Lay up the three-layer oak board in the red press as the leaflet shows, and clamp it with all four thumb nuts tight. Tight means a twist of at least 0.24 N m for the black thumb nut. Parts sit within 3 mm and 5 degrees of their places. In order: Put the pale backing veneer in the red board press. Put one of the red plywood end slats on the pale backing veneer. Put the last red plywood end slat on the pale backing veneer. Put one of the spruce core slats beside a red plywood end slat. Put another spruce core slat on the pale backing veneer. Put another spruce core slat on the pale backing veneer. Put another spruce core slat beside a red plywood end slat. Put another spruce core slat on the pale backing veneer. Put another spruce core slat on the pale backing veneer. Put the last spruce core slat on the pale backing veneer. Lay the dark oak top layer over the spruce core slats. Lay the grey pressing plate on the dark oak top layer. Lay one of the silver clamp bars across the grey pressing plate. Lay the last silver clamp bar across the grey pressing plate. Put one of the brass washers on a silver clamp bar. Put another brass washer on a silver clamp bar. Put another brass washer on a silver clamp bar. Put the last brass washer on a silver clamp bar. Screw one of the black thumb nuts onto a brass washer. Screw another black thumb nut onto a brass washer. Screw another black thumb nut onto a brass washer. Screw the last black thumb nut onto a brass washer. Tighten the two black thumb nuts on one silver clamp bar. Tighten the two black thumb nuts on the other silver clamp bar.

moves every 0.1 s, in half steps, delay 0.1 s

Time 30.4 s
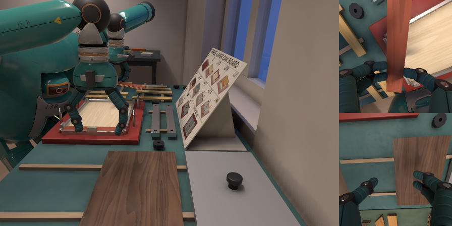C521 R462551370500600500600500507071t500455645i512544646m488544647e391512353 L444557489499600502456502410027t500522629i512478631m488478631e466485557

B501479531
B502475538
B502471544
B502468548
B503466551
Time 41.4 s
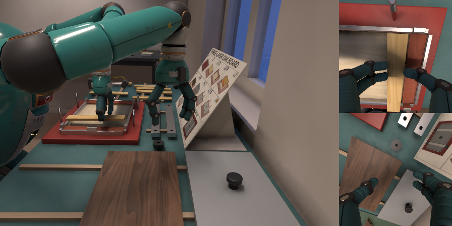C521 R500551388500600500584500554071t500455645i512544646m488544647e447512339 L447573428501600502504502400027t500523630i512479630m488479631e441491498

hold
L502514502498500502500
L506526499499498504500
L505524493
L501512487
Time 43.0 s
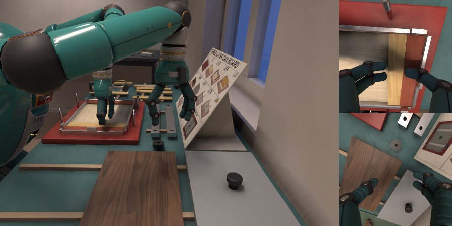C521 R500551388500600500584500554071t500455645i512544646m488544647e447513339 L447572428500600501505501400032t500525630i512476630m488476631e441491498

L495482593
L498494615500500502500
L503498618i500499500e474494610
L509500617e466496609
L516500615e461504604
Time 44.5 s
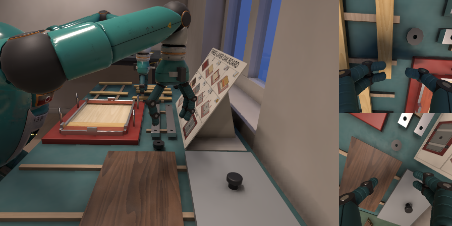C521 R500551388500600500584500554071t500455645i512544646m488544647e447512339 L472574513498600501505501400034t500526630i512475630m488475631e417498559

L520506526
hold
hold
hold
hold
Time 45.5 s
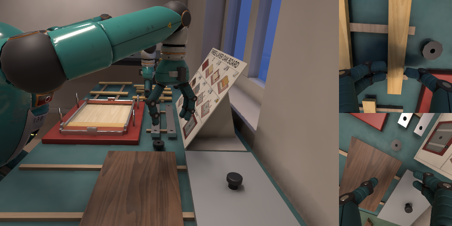C521 R500551388500600500584500554071t500455645i512544646m488544647e447512339 L474582517499600502505502400034t500526630i512475630m488475631e418502559

L500506500
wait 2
Lt500495499i500504500m500505499
Li500505500
Lt500495500m500505500
Lt500501500i500500499m500501500
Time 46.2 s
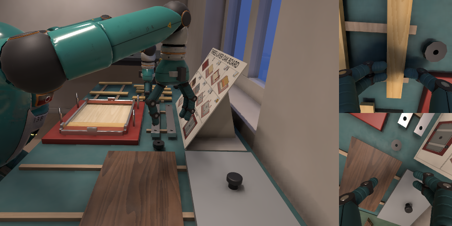C521 R500551388500600500584500554071t500455645i512544646m488544647e447512339 L474582517499600502505502400028t500523630i512478631m488478631e418502559

Lt500499499i500501499m500502499
Lt500498498
L500500500t500497499i500502500m500503499
L500492500
L500482500t500497499
L499468496t500496498i500503499m500504499
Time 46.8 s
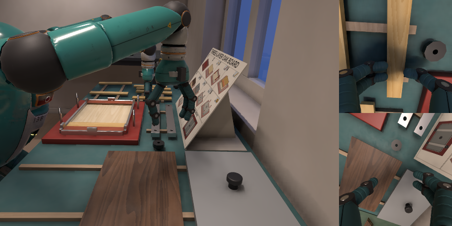C521 R500551388500600500584500554071t500455645i512544646m488544647e447513339 L474581517499600502505502400027t500523629i512479630m488479630e418501560

L494456489i500504499
L483448467t500495498
L471446441i500505498m500505498e503466483
L461444420t500494498
L454444410
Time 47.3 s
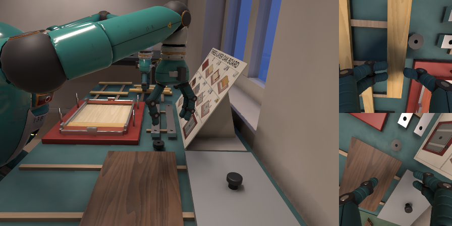C521 R500551388500600500584500554071t500455645i512544646m488544647e447512339 L469568507499600502505502400027t500523630i512479631m488479631e418494556

L451454404
L450464398e526466451
L449478394e533468442
L447490395e535474435
L447502395e538480429
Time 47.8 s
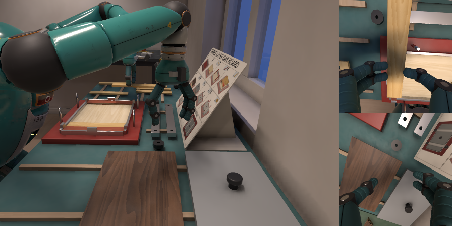C521 R500551388500600500584500554071t500455645i512544646m488544647e447512339 L456558479499600502505502400027t500523630i512479631m488479631e425485542

L449512394e540486418
L449524394e540492412
L450536398e538500410
L453544404e535508405
L454550410e531516407
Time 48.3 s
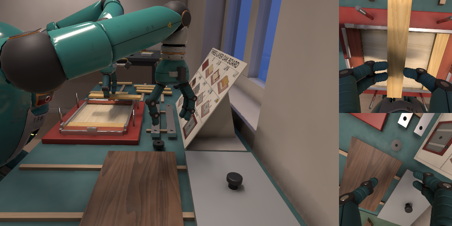C521 R500551388500600500584500554071t500455645i512544646m488544647e447513339 L441565450499600502505502400027t500523630i512479631m488479631e436484517

L464542428e520512422
L475530450
L488516474
L496506493
hold
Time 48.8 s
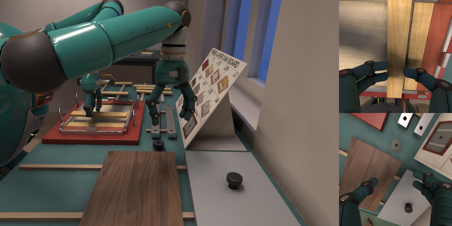C521 R500551388500600500584500554071t500455645i512544646m488544647e447512339 L434573436499600502505502400027t500523630i512479631m488479631e439486504

hold
L500514500498502498500
L499526496
L500522492
L501512487
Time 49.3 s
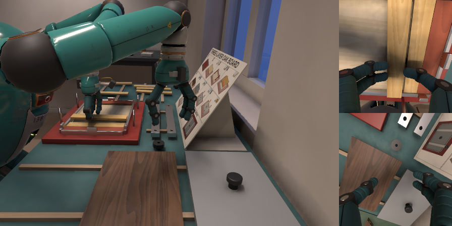C521 R500551388500600500584500554071t500455645i512544646m488544647e447512339 L434576436500600501504501400027t500523630i512479631m488479631e440488503

L500506492
hold
hold
L500498500t500496498i500504498m500503499
Lt500499499i500501499m500501499
L500496500t500501500i500499500m500499500
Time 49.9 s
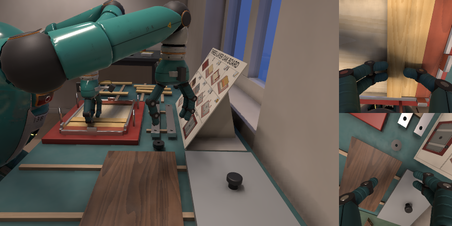C521 R500551388500600500584500554071t500455645i512544646m488544647e447512339 L434577434500600501504501400027t500523630i512479631m488479631e440489502

L500492500t500502500i500498500m500498500
L500472502t500503500i500496500m500496500
L499456513i500497500m500497500
L497464554
L496482595e477482593
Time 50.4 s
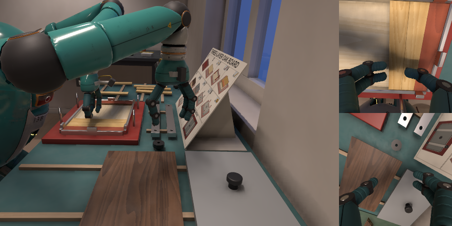C521 R500551388500600500584500554071t500455645i512544646m488544647e447512339 L434570439500600501504501400033t500526630i512476630m488476631e438485509

L496494615500500500500e468488611
L496498617e461498615
L496500617502500500500e453506614
L494500618e442512613
L494500618e430514611
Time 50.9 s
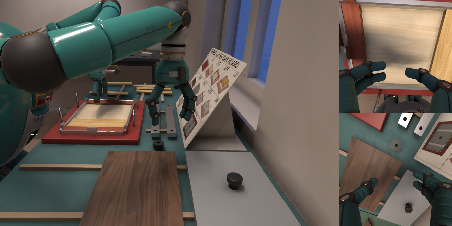C521 R500551388500600500584500554071t500455645i512544646m488544647e447512339 L433569468500600500504500400033t500526630i512475630m488476631e426485541

L494502618502500500500e419520607
L494504618e407526602
L496506617
L496508615
L494512616
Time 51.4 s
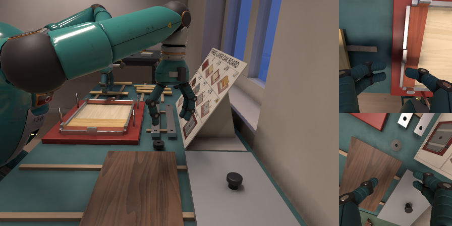C521 R500551388500600500584500554071t500455645i512544646m488544647e447512339 L431570501501600500504500400033t500526630i512475630m488476631e399493569

L496516615504498499500
L497518609
L496516587
L497512562
L499506533
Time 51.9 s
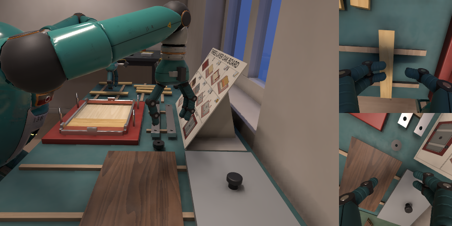C521 R500551388500600500584500554071t500455645i512544646m488544647e447512339 L430574529501600501505501400033t500526630i512475630m488476631e375502578

L500502510
hold
hold
L502516498
L501530496
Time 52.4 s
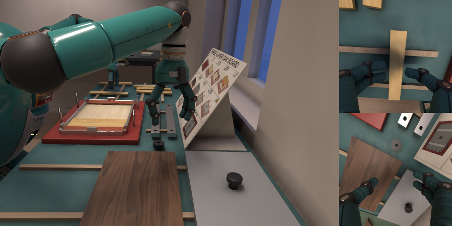C521 R500551388500600500584500554071t500455645i512544646m488544647e447512339 L430575531501600502504502400033t500526630i512475630m488476631e375502578

L502534498
L500528498
L500516500
L500506500
hold
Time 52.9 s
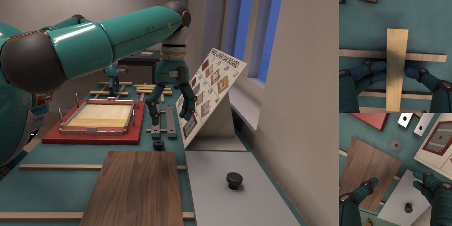C521 R500551388500600500584500554071t500455645i512544646m488544647e447512339 L430582531501600502504502400033t500526630i512475630m488476631e377502578

hold
Lt500494500i500504500m500504500
Li500505500m500505500
Li500505500m500505500
Lt500499499i500500499m500501500
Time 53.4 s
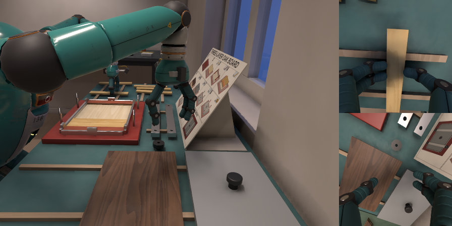C521 R500551388500600500584500554071t500455645i512544646m488544647e447512339 L430582531501600502504502400028t500523631i512478631m488478631e377502578

Lt500497498i500502499m500502499
hold
L500500500t500497498m500503498
L500492500
L500484500
L500470498t500496499i500503499m500503499
L502456489
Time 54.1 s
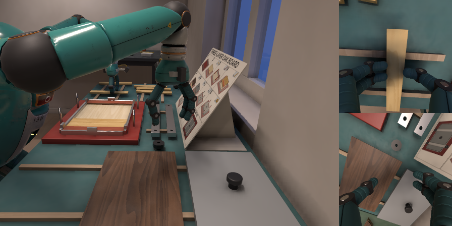C521 R500551388500600500584500554071t500455645i512544646m488544647e447512339 L430578531501600502505502400027t500522629i512478630m488478630e376502578

L507450464t500495498i500504499m500504499
L511448436e554470482
L515444415
L516442403
L516454394
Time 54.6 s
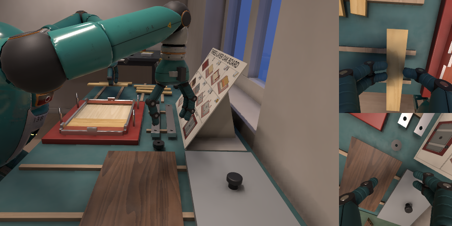C521 R500551388500600500584500554071t500455645i512544646m488544647e447512339 L433565515501600502505502400027t500522630i512478631m488478631e391494572

L519464390e598450432
L521478385e597452420
L520488383e593460411
L520498383e586468404
L519504386
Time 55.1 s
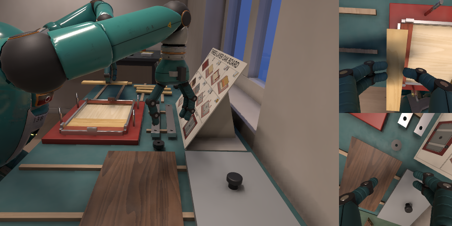C521 R500551388500600500584500554071t500455645i512544646m488544647e447512339 L438558484501600503505503400027t500522630i512478631m488478631e417482549

L519516386i500505498m500505498
L519530388
L519546396e558512398
L517554406e549522404
L514550430e536524427
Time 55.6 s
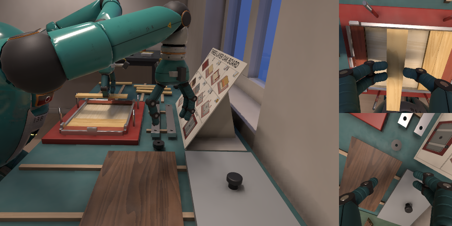C521 R500551388500600500584500554071t500455645i512544646m488544647e447512339 L443566454501600503505503400027t500522630i512478631m488478631e435483519

L508540453e522520450
L505522476
hold
hold
hold
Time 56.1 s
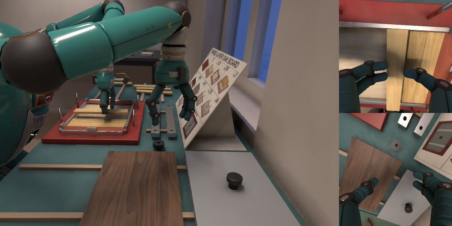C521 R500551388500600500584500554071t500455645i512544646m488544647e447512339 L445573445501600502505502400027t500522630i512478631m488478631e438486512

L500514500498502500500
L501526496
L500524492498500500500
L501512487
L500504492
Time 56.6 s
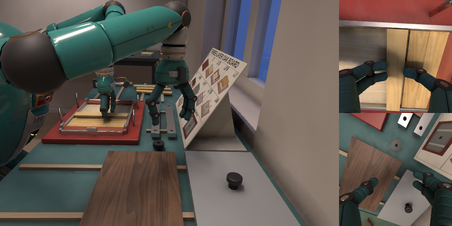C521 R500551388500600500584500554071t500455645i512544646m488544647e447512339 L445577443501600501504501400027t500522630i512478631m488478631e440489511

hold
L500500500
hold
Lt500496498i500504498m500504498
Lt500499499i500501499m500501499
L500498500t500501500i500499500m500499500
L500496500t500502500i500498500m500497500
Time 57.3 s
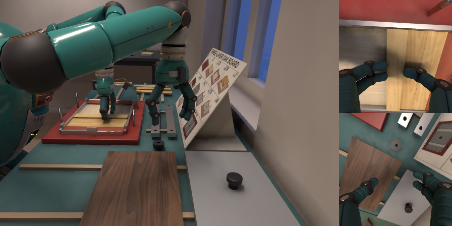C521 R500551388500600500584500554071t500455645i512544646m488544647e447512339 L445577443501600501504501400027t500522630i512478630m488478631e440489511

L500492500t500503500i500497500
L500474502t500503500
L504454511
L520452547500502500500
L538464584500504500500e473488584
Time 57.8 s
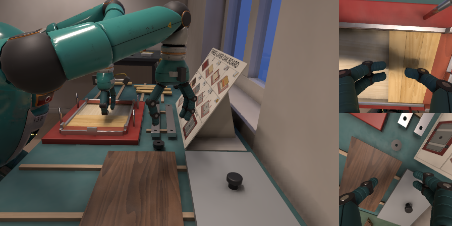C521 R500551388500600500584500554071t500455645i512544646m488544647e447512339 L446570445501600501504501400033t500525630i512475630m488476631e437486517

L546474603500504502500e468496591
L549478606502504500500e466504589
L549484606e465510583
L550488608502504500500e463512575
L550492608e461512568
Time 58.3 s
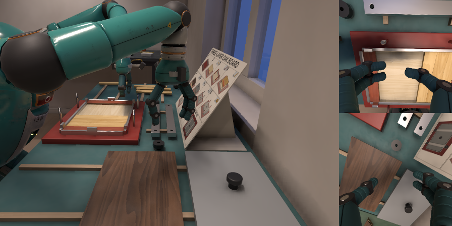C521 R500551388500600500584500554071t500455645i512544646m488544647e447512339 L460563476501600501500501400033t500526630i512475630m488475631e427487541

L548496608500504500500
L548500608
L550502608502504500500
L549508606
L549514604502504498500e480518529
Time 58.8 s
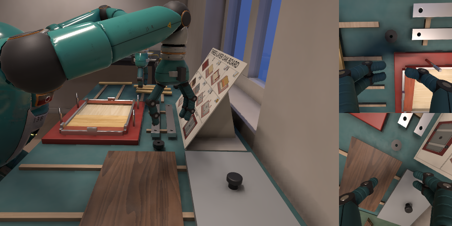C521 R500551388500600500584500554071t500455645i512544646m488544647e447512339 L472563503501600501497501400033t500526630i512475630m488475631e418493555

L549522604e484516522
L549528604502504498500
L546534601
L545534595500502500500
L535530576500502500500
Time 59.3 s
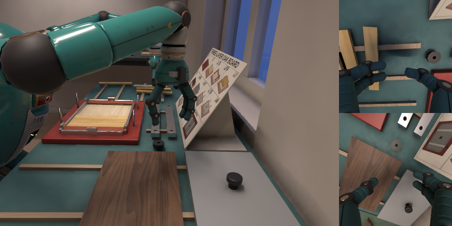C521 R500551388500600500584500554071t500455645i512544646m488544647e447513339 L485571532502600501494501400033t500526630i512475630m488475631e417500560

L526522554502502498500
L514510528
hold
hold
hold
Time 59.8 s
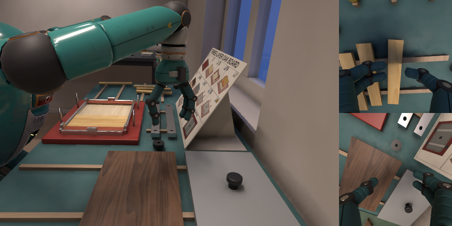C521 R500551388500600500584500554071t500455645i512544646m488544647e447513339 L490575542502600501493501400033t500526630i512475630m488475631e418502560

L498516502
L499532504
L501538504
L500532502
L500518500
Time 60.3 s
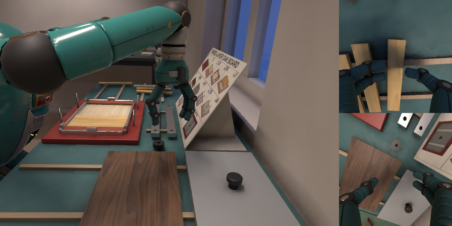C521 R500551388500600500584500554071t500455645i512544646m488544647e447513339 L490581543502600501493502400033t500526630i512475630m488475631e418505560

hold
hold
hold
Lt500494500i500505500m500505500
hold
Li500505500m500505500
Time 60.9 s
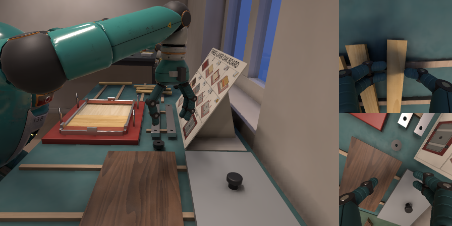C521 R500551388500600500584500554071t500455645i512544646m488544647e447513339 L490582543503600501493502400027t500522630i512478631m488478631e418506560

L500500500500498502500t500500499i500500499m500501500
Lt500498498i500502499m500502499
L500502500500500500500
L500498500t500497498m500502499
L500488500t500496498i500503499m500503499e500490498
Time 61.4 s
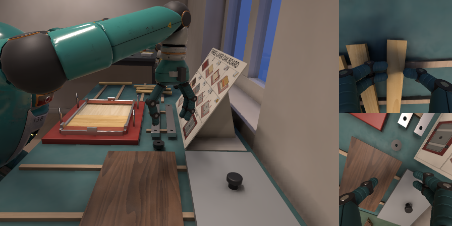C521 R500551388500600500584500554071t500455645i512544646m488544647e447513339 L490582543502600502493502400027t500522629i512478630m488479631e419506560

L500472500e497480497
L500456500t500495498i500504498m500504498e497478497
L498438498e492478500
L497414497
L482416475
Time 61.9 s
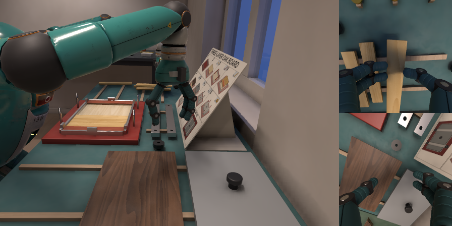C521 R500551388500600500584500554071t500455645i512544646m488544647e447512339 L489565542502600501493502400027t500522630i512478630m488479630e416499560

L460436437500498500500
L444462410500496502500
L436482399500494502500
L435496395500494500500e494478493
L435500395500494500500e503476485
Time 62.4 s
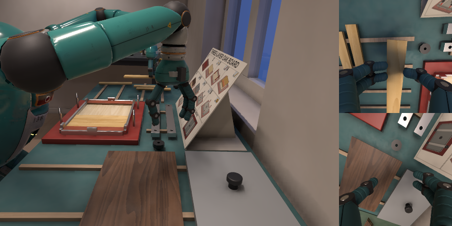C521 R500551388500600500584500554071t500455645i512544646m488544647e447512339 L473558516503600502498502400027t500522630i512479630m488479630e412492560

L433502396e510480481
L432500394498496502500e519480473
L433502396498494502500e523478466
L435504395498494500500e530480459
L438520403498496500500e535484454
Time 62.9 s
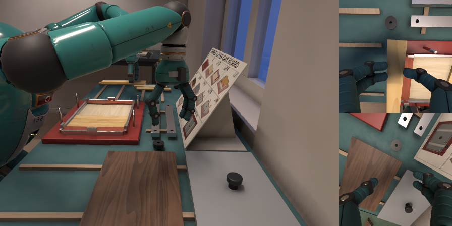C521 R500551388500600500584500554071t500455645i512544646m488544647e447513339 L455559487503600502502502400027t500522630i512479630m488479630e418486552

L444546412498496500500
L460562437
L481564469498498502500
L494548491
L500522498
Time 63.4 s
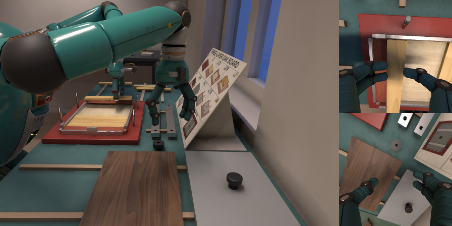C521 R500551388500600500584500554071t500455645i512544646m488544647e447512339 L447573476502600502504502400027t500522630i512479630m488479630e427489542

L500504500
hold
hold
L502514498498500502500
L502526498499500504500
L501524504
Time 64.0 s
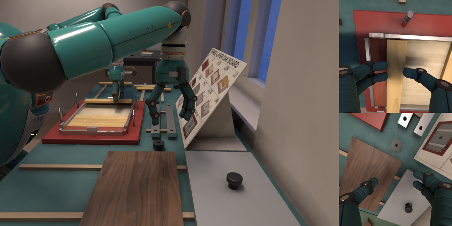C521 R500551388500600500584500554071t500455645i512544646m488544647e447512339 L447576475500600501504501400027t500522630i512479630m488479630e429491542

L500512510e497504507
L500504508e495496505
hold
hold
Lt500496498i500503499m500503499
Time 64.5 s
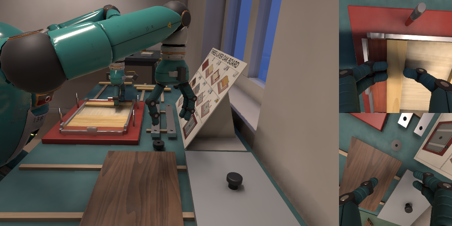C521 R500551388500600500584500554071t500455645i512544646m488544647e447512339 L447577477500600501504501400027t500522630i512479630m488479630e428491543

L500498502t500499500i500501500m500501500
Lt500501500i500499500m500499500
L500492502t500502500i500497500m500497500
L501472504t500503500
L507454515
L524466554
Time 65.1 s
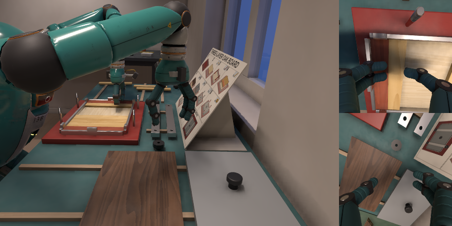C521 R500551388500600500584500554071t500455645i512544646m488544647e447512339 L448573478500600501504501400032t500525630i512476630m488476631e426489545

L540490594e452508561
L549504612
L550506612
L550508612
L550508612
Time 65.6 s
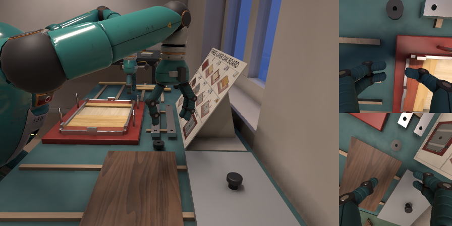C521 R500551388500600500584500554071t500455645i512544646m488544647e447512339 L459571504500600501504501400033t500526630i512476630m488476631e413494561

L550508612502500498500e471514527
L551508614e477510519
L550506612
L550508612
L550508610
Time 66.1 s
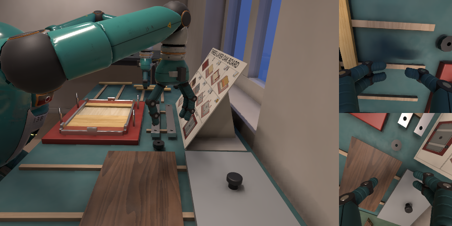C521 R500551388500600500584500554071t500455645i512544646m488544647e447512339 L475573539500600501504501400033t500526630i512476630m488476631e408499566

L549508606502500498500
L541506585
L529504559
L515502532
hold
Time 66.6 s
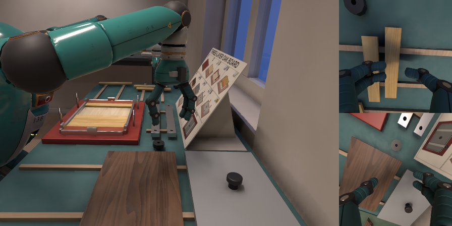C521 R500551388500600500584500554071t500455645i512544646m488544647e447512339 L484575559501600501504501400033t500526630i512476630m488476631e411503566

hold
hold
L500516500e503498497
L502532498
L502534498
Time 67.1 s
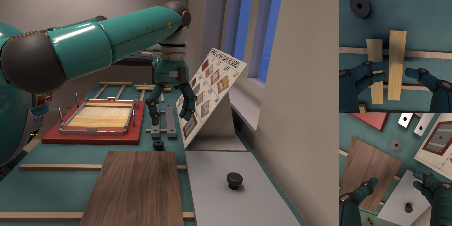C521 R500551388500600500584500554071t500455645i512544646m488544647e447513339 L484579559501600502504502400033t500526630i512476630m488476631e411503565

L500528500
L500516500
L500506500
hold
hold
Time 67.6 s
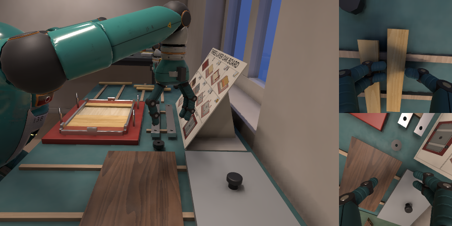C521 R500551388500600500584500554071t500455645i512544646m488544647e447513339 L484582559501600502504502400033t500526630i512476630m488476630e412505565

L500500500t500494499i500504500m500504500
Li500505500m500505500
hold
Lt500500499i500500499m500501500
Lt500498498i500501499m500501499
Lt500497498
Li500502499m500502499
Lt500496499
Li500503499m500503499
Lt500495498m500504499
hold
L500500500
L500492500
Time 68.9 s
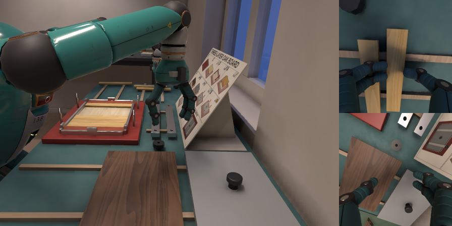C521 R500551388500600500584500554071t500455645i512544646m488544647e447513339 L484582559501600502504502400027t500522629i512478630m488478630e412505565

L500480500
L495464495
L484454483
L463454459
L441458435
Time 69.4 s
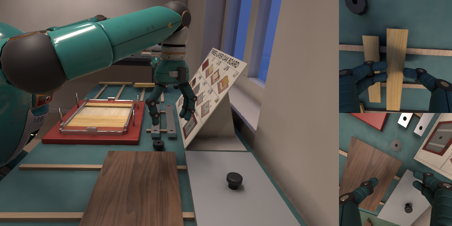C521 R500551388500600500584500554071t500455645i512544646m488544647e447513339 L478572552501600502504502400027t500522629i512478630m488478630e407501567

L427458417i500504498
L425460408e463474510
L428470401500498502500e478476503
L432480394e495480495
L437488389e512482487
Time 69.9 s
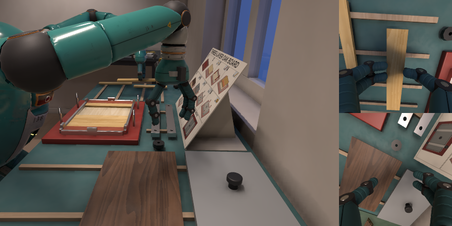C521 R500551388500600500584500554071t500455645i512544646m488544647e447512339 L461564528502600503505502400027t500522629i512478630m488478630e399494569

L442494383e528480478
L448500380e544478466
L450504382498502500500e552478456
L458510380e564476443
L466518378e576478426
